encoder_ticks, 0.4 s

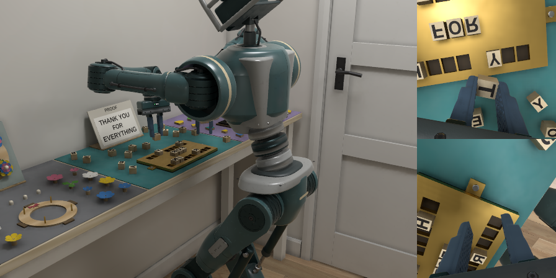R joints 107 43 -118 135 -89 66 -40, 291 -133 71, -6 7 -100, -79 -61 1, 36. L joints 93 17 -99 97 -81 86 -122, 392 24 83, -14 7 -99, 37 93 1, 23. Torso joints 350. Base. Camera -713 1284 609, 54 -78 -31, -82 -57 0
3263,2541,705,3586,1035,2799,1597,36,3103,2239,918,3157,1128,3031,656,23,350,0,0,2048

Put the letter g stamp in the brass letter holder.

3287,2771,637,3616,1048,2864,1092,36,3109,2173,896,3349,1063,3042,371,13,348,0,0,2048
